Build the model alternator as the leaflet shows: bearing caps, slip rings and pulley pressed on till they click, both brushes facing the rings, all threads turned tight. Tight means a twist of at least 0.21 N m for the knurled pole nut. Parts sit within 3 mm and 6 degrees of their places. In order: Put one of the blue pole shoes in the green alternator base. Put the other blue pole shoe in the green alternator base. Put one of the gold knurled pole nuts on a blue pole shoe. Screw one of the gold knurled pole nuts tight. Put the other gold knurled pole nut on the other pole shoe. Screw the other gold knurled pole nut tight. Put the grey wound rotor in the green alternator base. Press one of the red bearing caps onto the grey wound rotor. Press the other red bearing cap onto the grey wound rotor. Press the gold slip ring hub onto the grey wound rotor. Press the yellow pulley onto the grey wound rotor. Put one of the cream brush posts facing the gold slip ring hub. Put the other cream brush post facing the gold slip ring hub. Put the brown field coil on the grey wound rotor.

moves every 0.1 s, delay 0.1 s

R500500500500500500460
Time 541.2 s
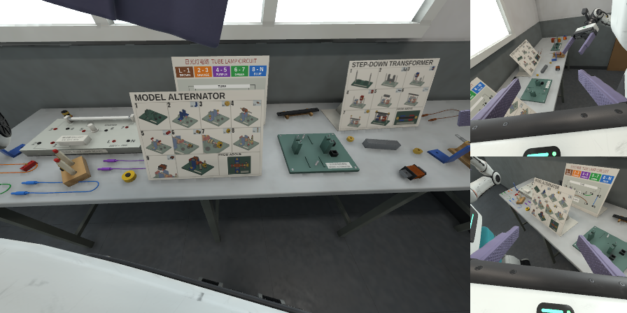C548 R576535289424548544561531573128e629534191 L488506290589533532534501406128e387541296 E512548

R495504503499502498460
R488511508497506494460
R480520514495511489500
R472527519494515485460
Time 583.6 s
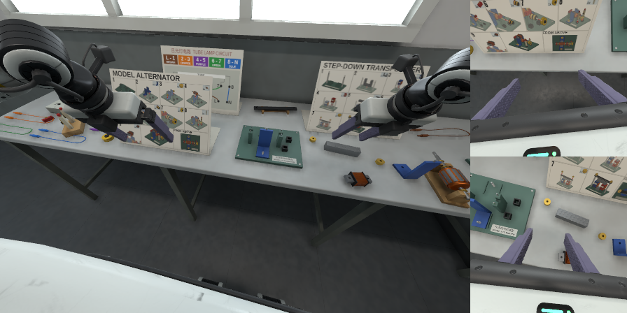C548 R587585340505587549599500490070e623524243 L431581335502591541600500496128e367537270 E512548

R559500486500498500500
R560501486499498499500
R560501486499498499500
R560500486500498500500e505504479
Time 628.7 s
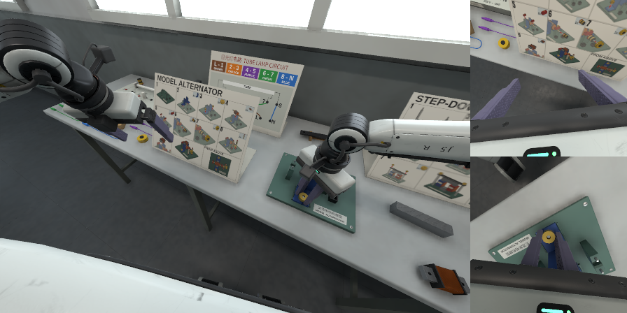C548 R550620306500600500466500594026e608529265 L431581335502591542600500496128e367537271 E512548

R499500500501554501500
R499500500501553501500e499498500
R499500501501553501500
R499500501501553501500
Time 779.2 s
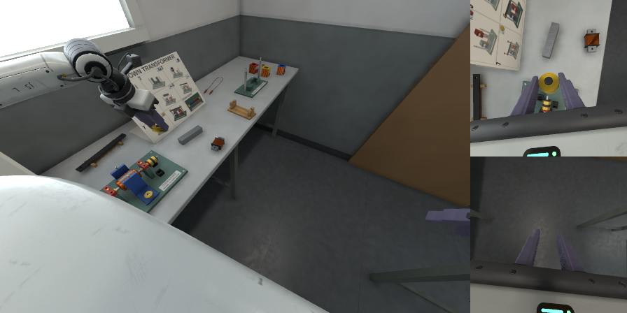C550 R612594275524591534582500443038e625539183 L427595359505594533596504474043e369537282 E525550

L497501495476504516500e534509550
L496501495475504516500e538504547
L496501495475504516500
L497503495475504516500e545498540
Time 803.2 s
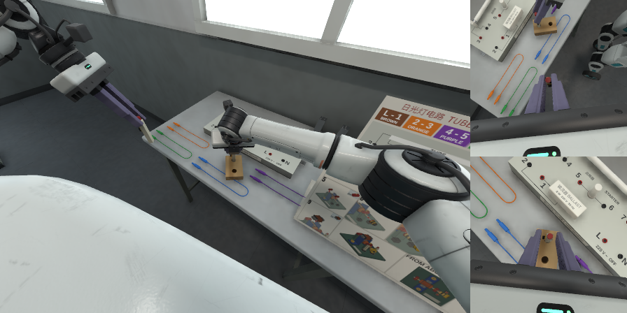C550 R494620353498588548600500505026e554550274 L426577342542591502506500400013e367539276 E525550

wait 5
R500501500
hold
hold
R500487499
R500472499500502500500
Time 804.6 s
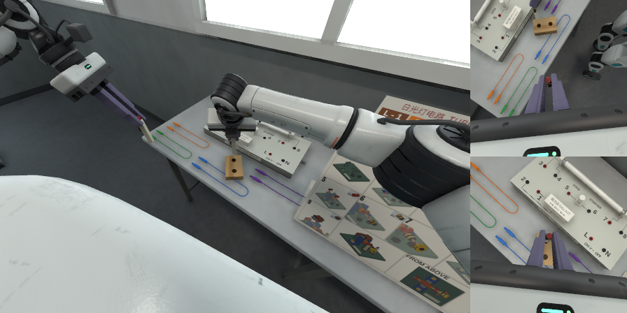C550 R495598352502587549600500496015e555541275 L426577342542591502506500400013e367539276 E525550

R522445487503515501500
R534452479505515501500
R543461474507514501500
R547469470507513501500e545480486
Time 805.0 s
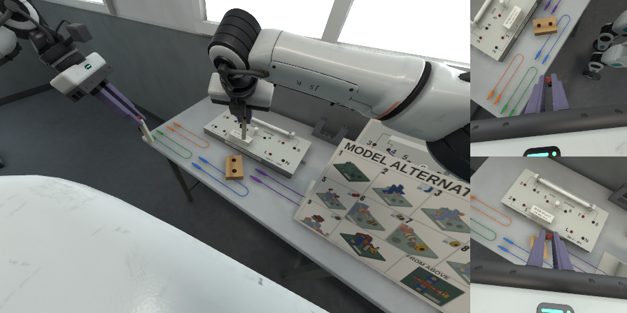C550 R506575345511584553597503474015e561528274 L426577342542591502506500400013e367539276 E525550

R549472469508512501500 Le500502500
R550473468508512501500
R550474468507513501500
R551473468507513501500e538485475
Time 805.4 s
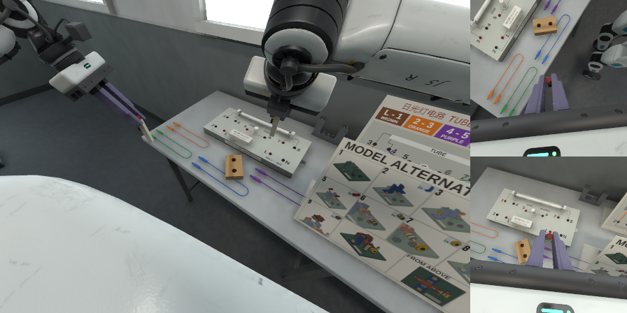C550 R527562332520577561590510458015e581521266 L425577342542591502506500400013e367539276 E525550

R551474467507513501500e537475468 Le500501500
R550474467508513501500e535466459
R550475467507513501500e532472457
R551477466506513501500e530476453
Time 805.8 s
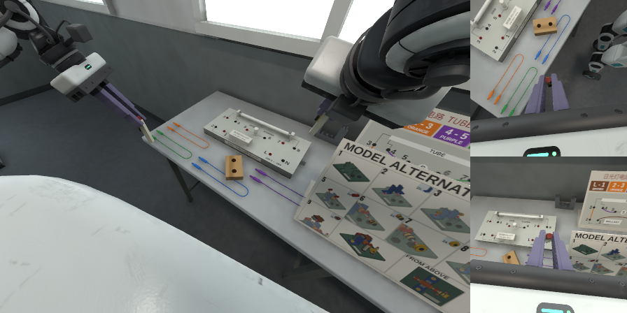C550 R548551317530569565581518444015e597511252 L426577342542591502506500400013e367540276 E525550

R553480465505513501500e528484453
R554484464504513500500e526489450
R554489463502514500500e522493450
R555494462500515499500e521501453
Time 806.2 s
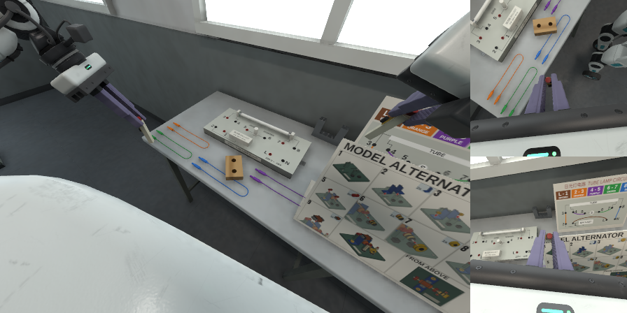C550 R568543304540565565570523433015e610504231 L426577342542591502505500400013e367540276 E525550

R556497462498515499500e518503452
R556500461497515499500e515506452
R555501460498515499500e514514455
R554501460498515499500e513520458
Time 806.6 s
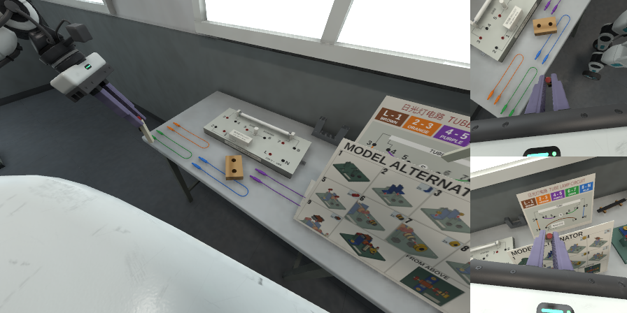C550 R595541285555565552552522418015e618505210 L426577342542591502506500400013e367540276 E525550

R555501460497515499500e510523460
R555501460497515499500e507526462
R555501460498515499500e504527463
R554502460498515499500
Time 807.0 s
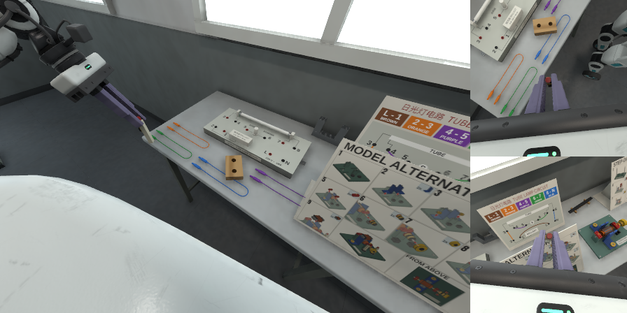C550 R618541268565566537534519408015e622515191 L426577342542591502506500400013e367540276 E525550

R554506460497515500500
R553510461497515501500
R552515461498515503500
R550520461498515505500
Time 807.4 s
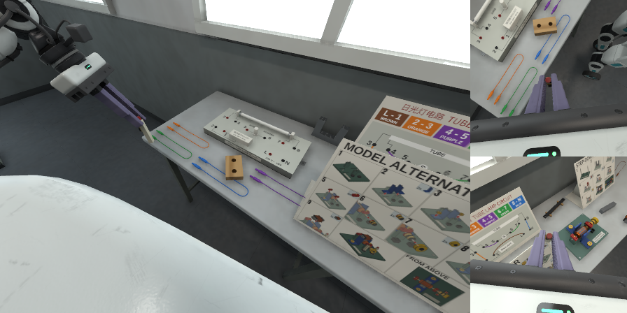C550 R641544251570568520512517402015e623528177 L426577342542591502506500400013e367540276 E525550

R549524462498516506500
R548527463498516506500
R547528463498515507500
R547528463498515507500
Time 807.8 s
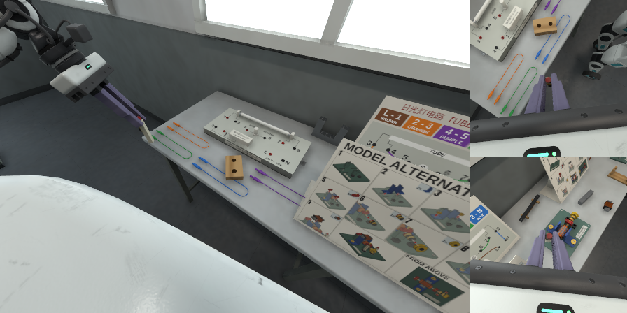C550 R662555234566575503488514402015e620537167 L426577342542591502506500400013e367540276 E525550

R547529464498515507500
R546529464498515507500
R546528464498515507500
R546528464498515506500
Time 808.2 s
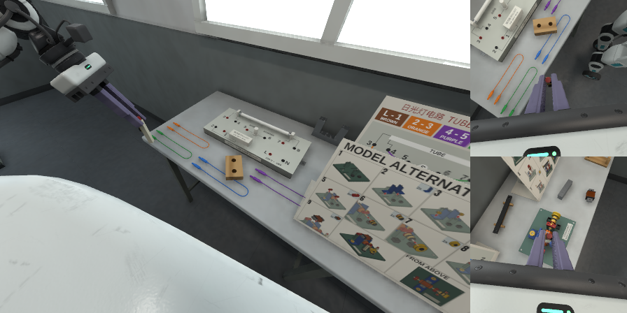C550 R682567219555583487464509407015e618540164 L426577342542591502506500400013e367540276 E525550

R545527465498515506500
R543526466498514506500
R536521472499511505500
R527515480499508503500
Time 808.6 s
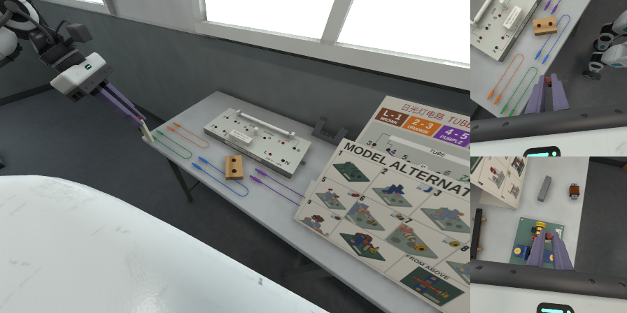C550 R698577206542587475446502416015e620537169 L426577342542591502506500400013e367540276 E525550

R514508489
hold
hold
R501500500
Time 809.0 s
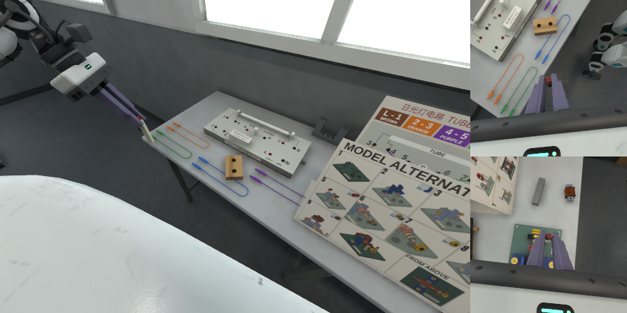C550 R705581200538588472440500420015e622536173 L426577342542591502506500400013e367540276 E525550

hold
hold
R500511501
R501524503
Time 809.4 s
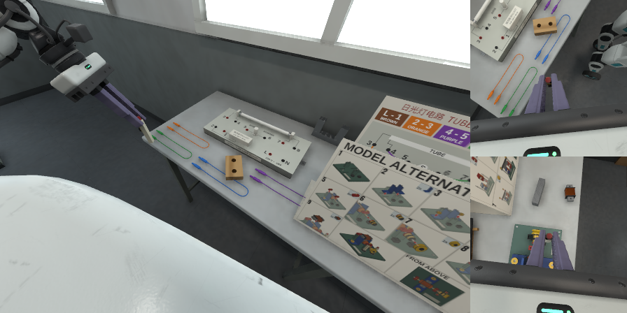C550 R705581200538588472440500420015e622536173 L426577342542591502506500400013e367540276 E525550

R502538504
R502545506500499500500
R501544505
R500538503500499500500
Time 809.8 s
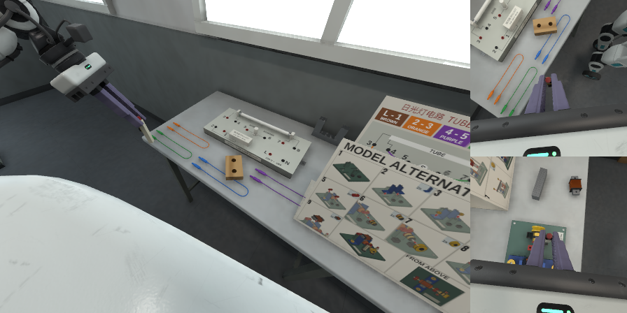C550 R706598202538588471441499420015e622537173 L426577342542591502506500400013e367540276 E525550

R500529502
R500520501
R500510501
R500503500
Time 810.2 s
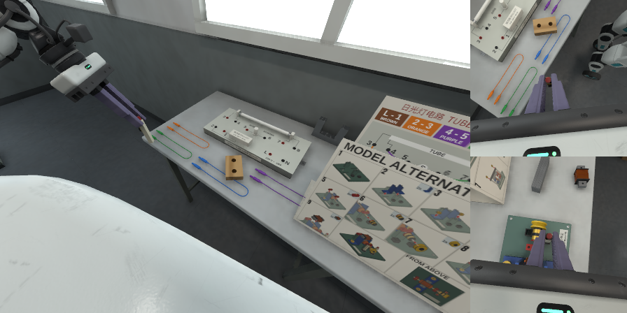C550 R706610202539588471441499419015e623538175 L426577342542591502506500400013e367540276 E525550

hold
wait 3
R500501500500500499500
R500503500
R500505499501500499500
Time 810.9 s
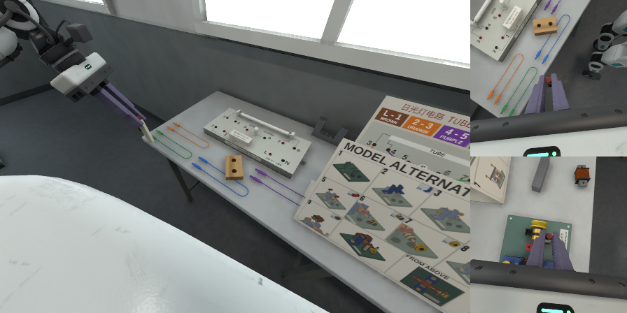C550 R706610203539587471441500419015e623539175 L426577342542591502506500400013e367540276 E525550

R500505500
R499504500
R499503500
R500504500
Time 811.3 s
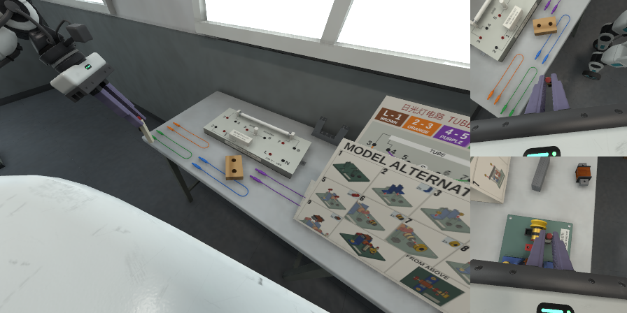C550 R706612202540587472441501419015e622539174 L426577342542591502506500400013e367540277 E525550

R500505500
R500506500
R500506500
R500506500
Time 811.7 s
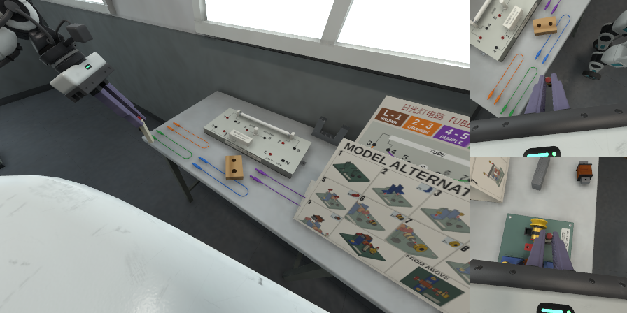C550 R706614202540587472441501419015e622539174 L426577342542591502506500400013e367540276 E525550

R500505500
R500505500
R500506500
R500506500
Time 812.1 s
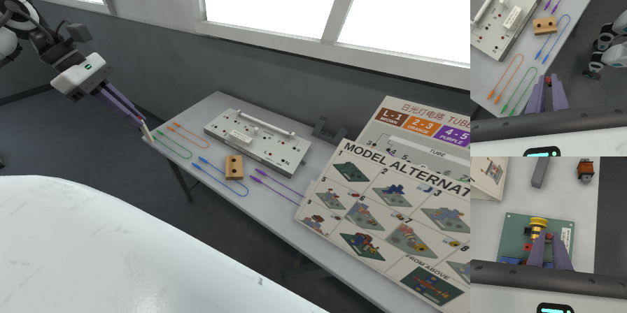C550 R706617202540587472441501419015e623539175 L426577342542591502506500400013e367540276 E525550

R500507499
R501501500
R500501499
hold
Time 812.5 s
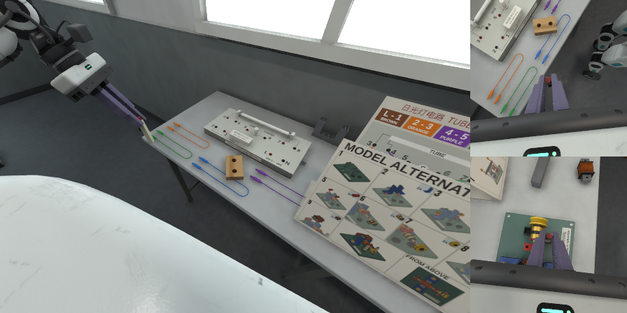C550 R706617202540587472441501419015e623539175 L426578342542591502506500400013e367540276 E525550

hold
hold
hold
R500501500500500500510
R500501499500500500509
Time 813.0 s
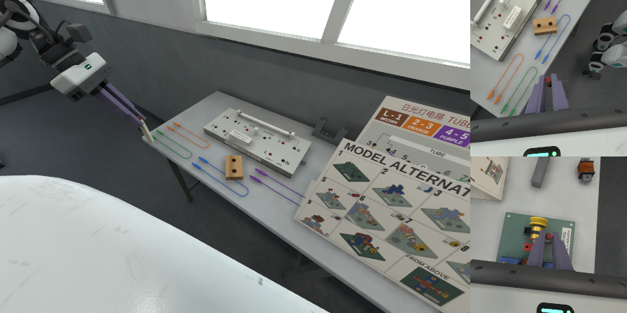C550 R706617202540587472441502419015e623539175 L426577342542591502506500400013e367540276 E525550

hold
hold
hold
R497493503
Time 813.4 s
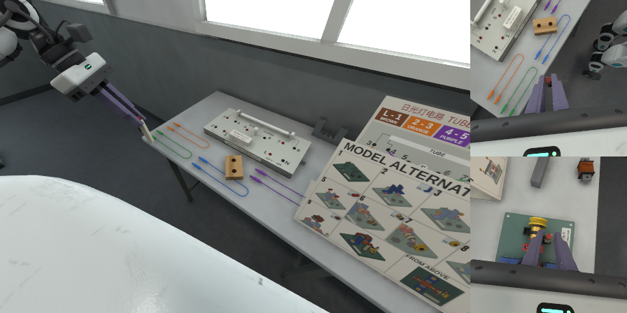C550 R706617202540587472441502419024e623539175 L426577342542591502506500400013e367540277 E525550

R492483506
R489476507
R489475507
R492482505
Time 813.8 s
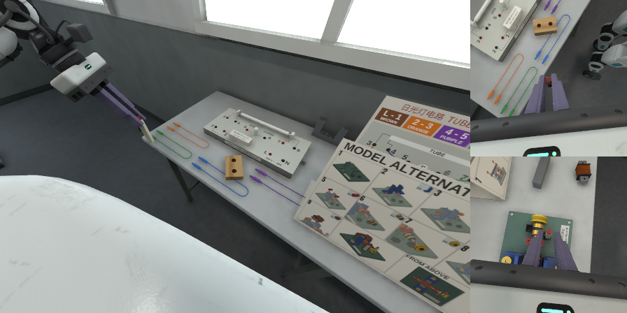C550 R703611204540587473441502419024e622539172 L426577342542591502506500400013e367540276 E525550

R496492503
R499499500
hold
hold
R498493501 L497500502500496500500
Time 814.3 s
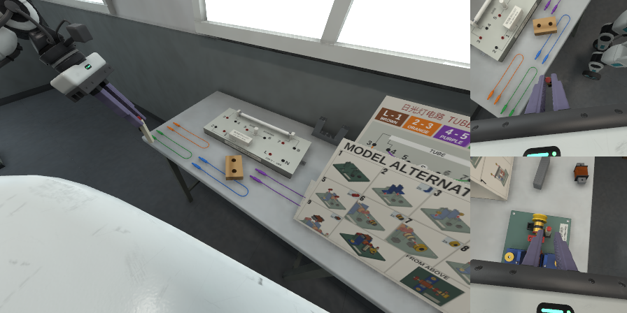C550 R701606206540587472441502419024e621539171 L426577342542591502506500400013e367540276 E525550

R494483503 L493500506500489500500
R480480509 L488500511500481500500
R462485517 L483500515500474500500
R449492523 L480500517500470500500
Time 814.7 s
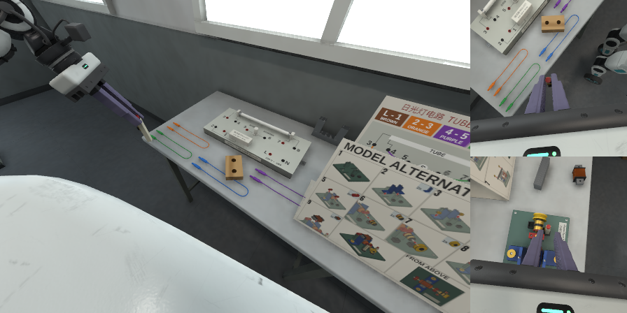C550 R697601208540587473441502419024e621538169 L423577345541591509521499402013e366541274 E525550

R444497524 L479500517501469500500
R443498524 L478500517501469500500
R443497524 L477500517500468500500
R443495526 L476500518500468500500e500503498
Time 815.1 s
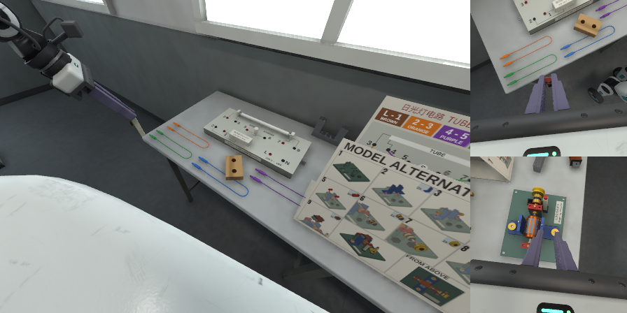C550 R674598218541587473441502419024e619539166 L414577352533590527563500422013e364542269 E525550

R443494526 L476500518500468500500
R443493525 L475500518500468500500
R443492524 L473500518501469500500
R444491525e510491534 L472500519501469501500e499498501
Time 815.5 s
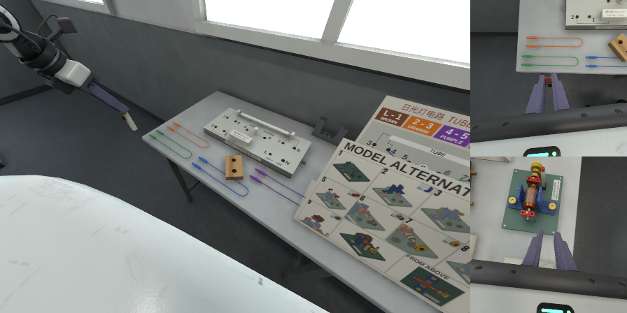C550 R649595229541587473441502419024e622538172 L403577360517591538592499460013e364542269 E525550

R443490526e509486540 L472500518500468501500e503497513
R444490525e507481544 L472500518500468500500
R446490524e503478549 L472501517500468500500
R453491520e499475545 L473500516500468500500
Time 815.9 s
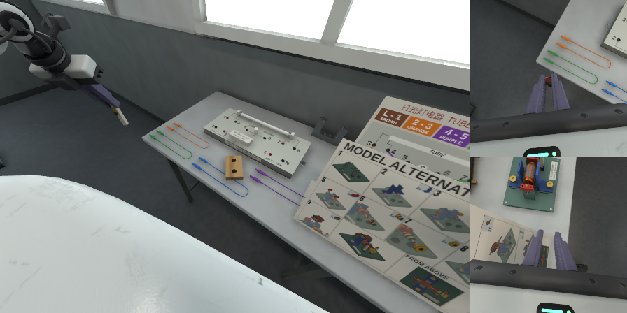C550 R628592238541587473441502419024e625533188 L392578367500591542600500501013e366541273 E525550

R463493516e496475536 L474500515500468501500
R477496510e496482522 L475500514500469501500
R490499504e498493509 L476500513500469500500
Re499498502 L476499512501469500500
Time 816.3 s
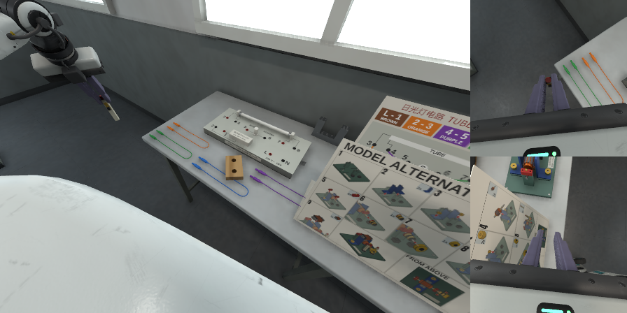C550 R609587246541587472441502419024e625523204 L379578375478591536585500552013e369538282 E525550

L477499512501469501500
L480500510500473501500
L485500508500479501500
L491499505500487501500
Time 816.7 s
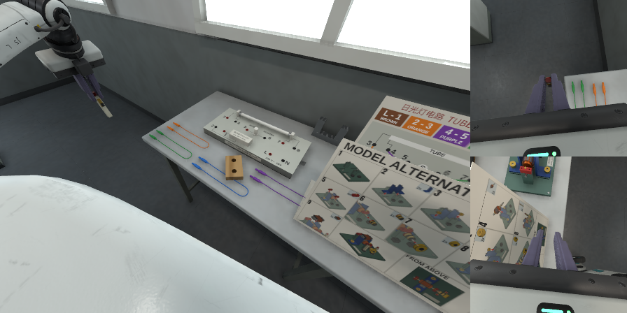C550 R609588247540587472441501419024e624522204 L369578380465591523554500584013e376535293 E525550

hold
hold
hold
B498500497
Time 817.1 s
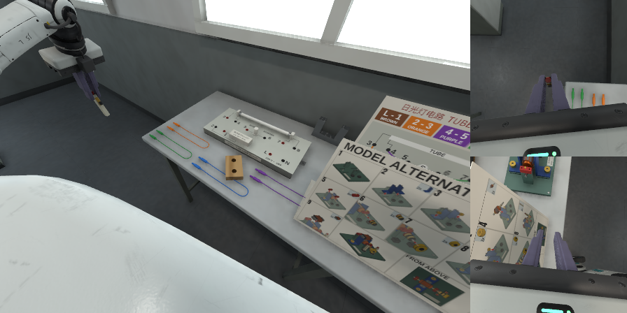C550 R609588247540587472441501419024e624522204 L367577381461590518544500590013e378534297 E525550

B494500489
B488500478
R500500498 L501499499 B481501467
B475501458
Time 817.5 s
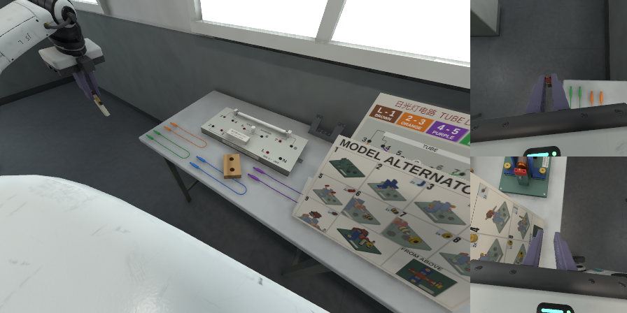C550 R609588246540587472441501419024e624522204 L367578381462590518544501590013e378534296 E525550

L501499500 B470501449
B465502441
R500500499 B462502433
L500500500 B459503428
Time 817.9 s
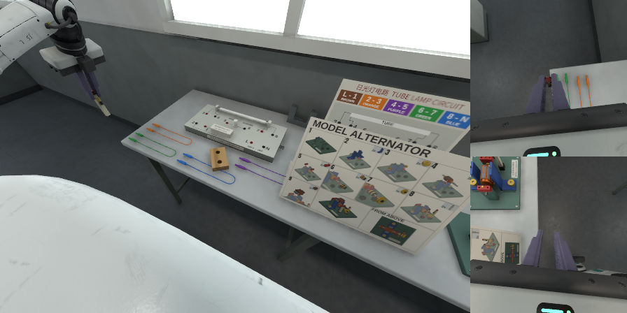C550 R608588246540587472441501419024e624523203 L367577381461590518544501590013e378534297 E525550

B457503424
B455503422
B454503421
B455503422
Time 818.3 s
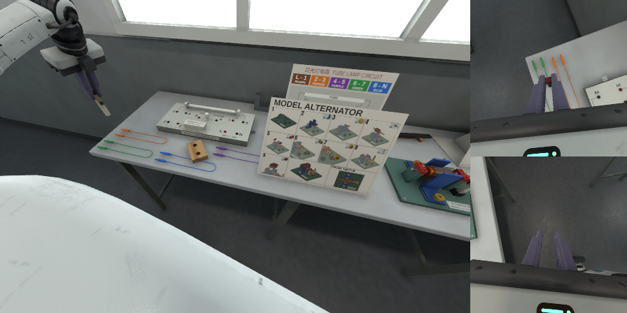C550 R608588246540588472441501419024e624523203 L367578381461590518544501590013e379534297 E525550

L500500500 B456503424
B458503428
B461503433
L499500500501500499500 B466503439
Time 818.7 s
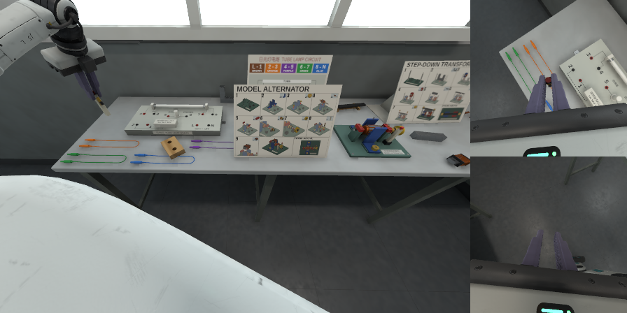C550 R608588246540588472441501419024e624523203 L367578381461590518544501590013e379534297 E525550

B470502447
L499501500 B475501456
B480500466
R500500501 B486500476
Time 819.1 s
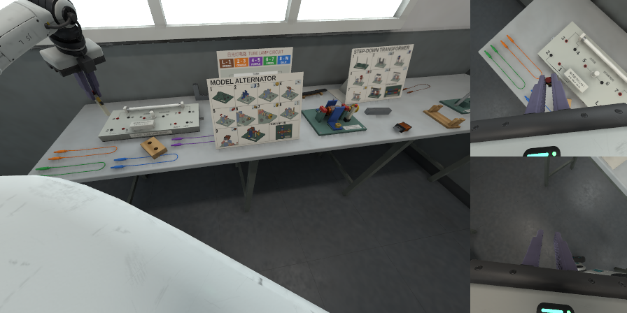C550 R608588246540588473441501419024e624523204 L367578381462591519544500590013e378534297 E525550

L499501500 B493500486
R500500502 L498501500 B500500494
B508500492
B516500483
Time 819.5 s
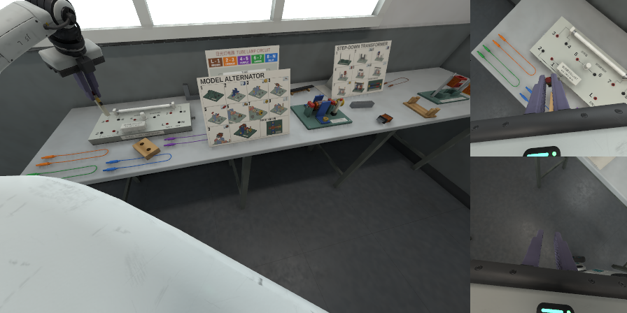C550 R609588246540588473441501419024e625523204 L367578381462591519544499590013e378534297 E525550

L502500501 B525499471
R501501500 L503500502499500501500 B534499462
B542498453
B549497445
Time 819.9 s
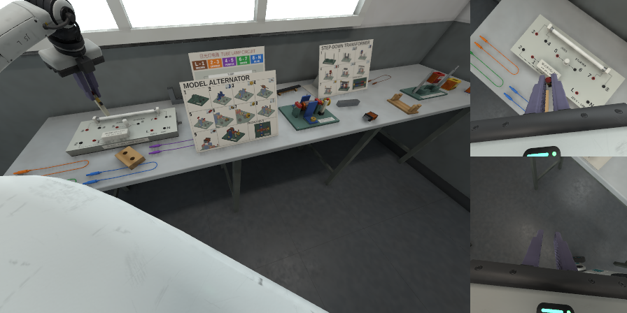C550 R609588246540587472441501419024e625523204 L367578381462591519544499590013e378534297 E525550

L501500501 B555497438
L502499501 B560497433
R501501500 B564496429
B567495426
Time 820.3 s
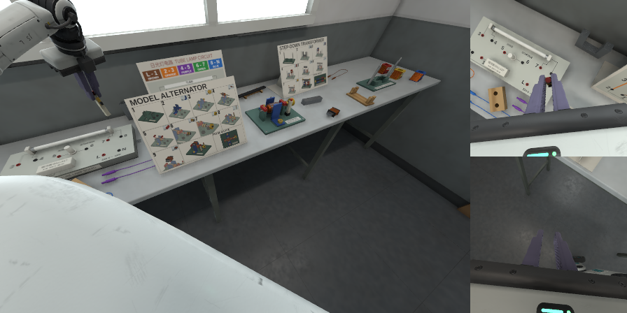C550 R609588246540587472441501419024e626523203 L367578381462591518544500590013e382534303 E525550

B569495424
R501500499 B569495423
L501499500 B568495424
B566495427
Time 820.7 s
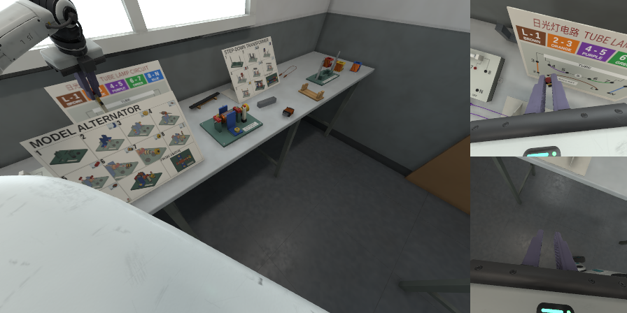C550 R609588246540587472441501419024e625523203 L367578381462591518544501590013e379534297 E525550

B562496430
R500500500 B558497435
L499499499 B552497441
B546498449
